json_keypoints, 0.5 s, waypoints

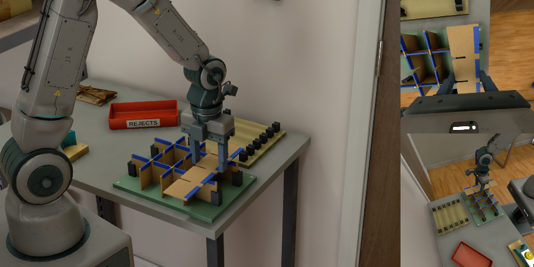R 431 -97 83, 1 0 -100, 17 -99 1, 59. Base. Camera -489 -968 869, 62 61 -49, 68 -73 -4
{"arm": {"points": [429.9, -96.2, 203.5, 424.6, -57.7, 83.2, 438.0, -135.8, 83.7]}, "base": [0.0, 0.0, 0.000]}

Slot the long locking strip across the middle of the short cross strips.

{"arm": {"points": [430.3, -96.1, 189.5, 424.8, -59.1, 69.2, 437.8, -134.3, 69.7]}, "base": [0.2, 0.0, 0.000]}
